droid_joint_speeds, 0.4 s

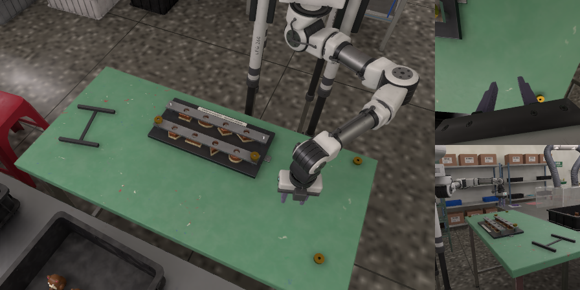R joints -52 97 91 96 -97 -88 131, 770 28 106, 0 -1 -100, -8 100 -1, 43. Torso joints 613. Base. Camera 1264 -103 1023, -57 -11 -81, -19 98 0

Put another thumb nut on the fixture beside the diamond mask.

[0.17, -0.03, 0.08, -0.66, 0.02, 0.00, -0.17, 0.61, 0.003, 0.000, 0.000, 0.000]
